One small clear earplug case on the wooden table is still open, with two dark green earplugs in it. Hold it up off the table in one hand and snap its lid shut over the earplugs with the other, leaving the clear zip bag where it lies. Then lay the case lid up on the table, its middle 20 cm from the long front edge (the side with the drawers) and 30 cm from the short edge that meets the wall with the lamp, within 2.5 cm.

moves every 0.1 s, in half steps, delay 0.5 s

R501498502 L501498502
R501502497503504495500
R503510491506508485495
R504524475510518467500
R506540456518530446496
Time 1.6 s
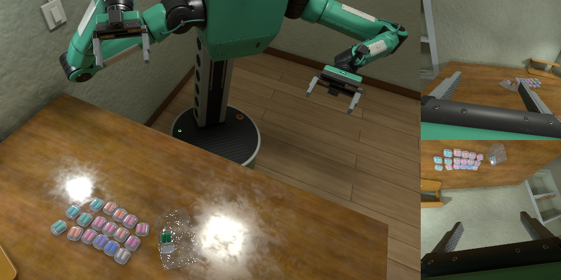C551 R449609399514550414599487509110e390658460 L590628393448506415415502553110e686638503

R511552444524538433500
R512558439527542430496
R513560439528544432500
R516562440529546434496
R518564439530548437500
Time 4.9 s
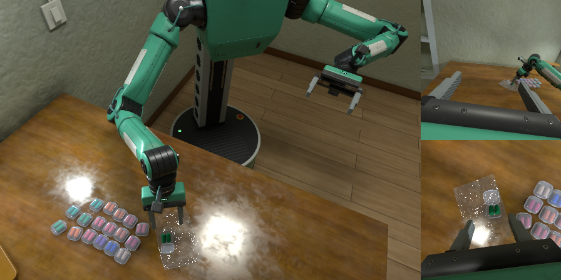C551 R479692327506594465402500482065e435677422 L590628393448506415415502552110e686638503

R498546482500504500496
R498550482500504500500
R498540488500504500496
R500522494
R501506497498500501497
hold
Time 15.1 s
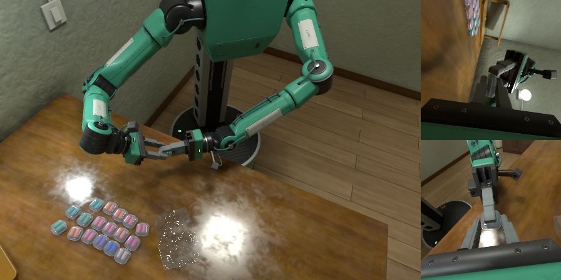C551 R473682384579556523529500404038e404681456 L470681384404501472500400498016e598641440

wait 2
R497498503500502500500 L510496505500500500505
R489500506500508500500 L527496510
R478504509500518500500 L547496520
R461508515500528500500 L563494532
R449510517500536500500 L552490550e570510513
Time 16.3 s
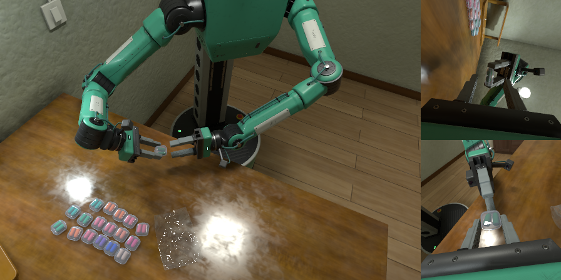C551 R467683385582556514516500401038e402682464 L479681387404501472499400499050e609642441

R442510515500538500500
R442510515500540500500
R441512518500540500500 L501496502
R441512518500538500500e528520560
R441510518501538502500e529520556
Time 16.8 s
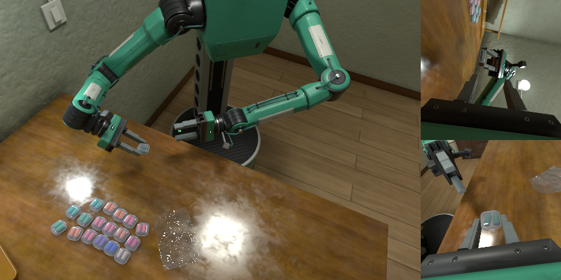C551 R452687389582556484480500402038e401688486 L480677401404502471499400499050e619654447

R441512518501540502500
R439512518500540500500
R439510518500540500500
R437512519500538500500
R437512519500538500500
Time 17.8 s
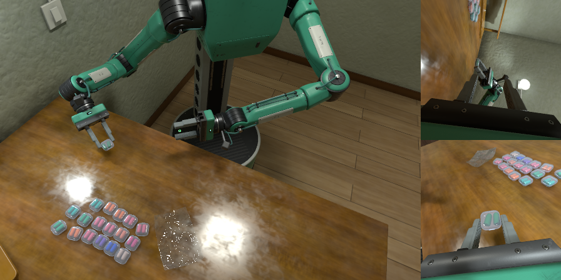C551 R419694398551556434421501439038e414697518 L479677402404501471499400499050e619654447

R484540508
R497538503
R501524502
R503508501
hold
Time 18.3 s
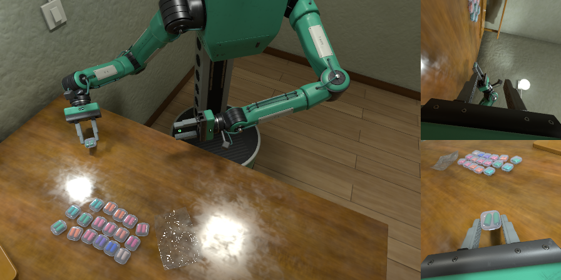C551 R403698403526555421405501469038e423700527 L479677402404501471499400499050e619654447

R501498502
hold
hold
R501498502500500500516
hold
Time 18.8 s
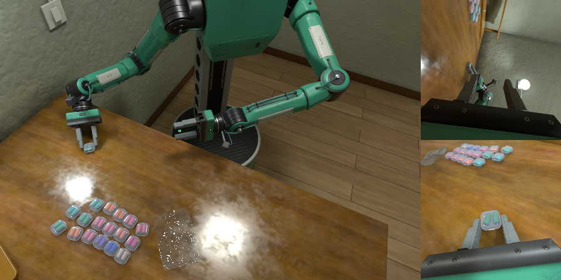C551 R401706403523555420404501473038e427702529 L479677402404501471499400499050e618654447

hold
hold
R501490504500500500496
R500478506
R498454513500500500514e489492499
R496424520
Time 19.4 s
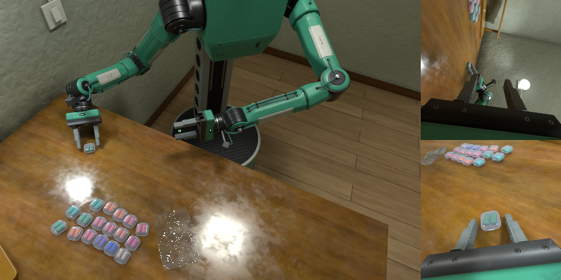C551 R401706403523555420404501473054e427702529 L479677402404501471499400499050e618654447

R495404523498500501518
R494396525
R495408523500500500500
R497428518
R499456511
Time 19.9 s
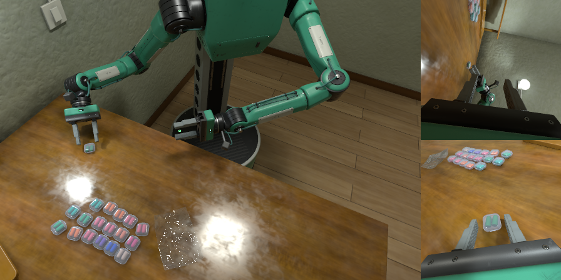C551 R401700405523555420404501473061e425701529 L479677402404501471499400499050e618654447

R500480506
hold
R501498502
hold
hold
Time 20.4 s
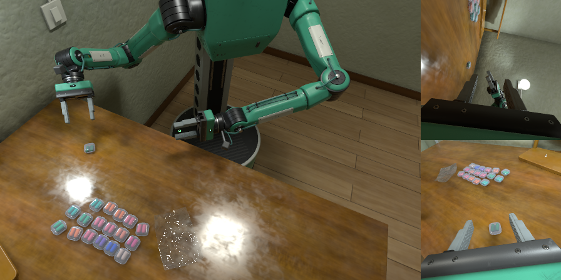C551 R399677410522555420404501474069e416694530 L479677402404501471499400499050e618654447

hold
hold
hold
hold
hold
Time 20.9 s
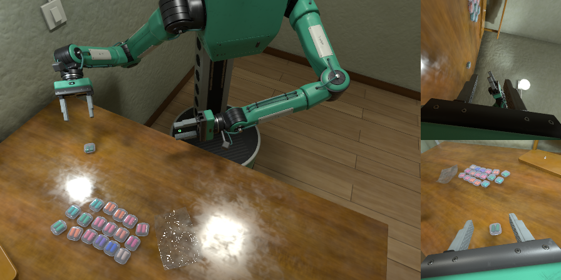C551 R399676410523555420404501473069e415693530 L479677402404501471499400499050e618654447

hold
hold
hold
hold
hold
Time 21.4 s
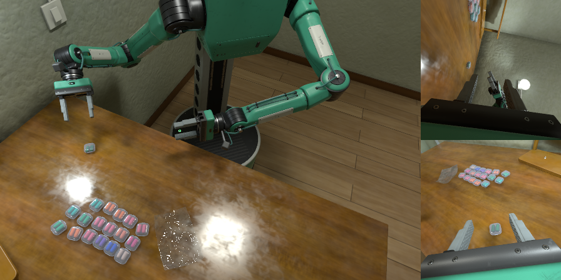C551 R399676410523555420404501473069e415693530 L479677402404501471499400499050e618654447

done
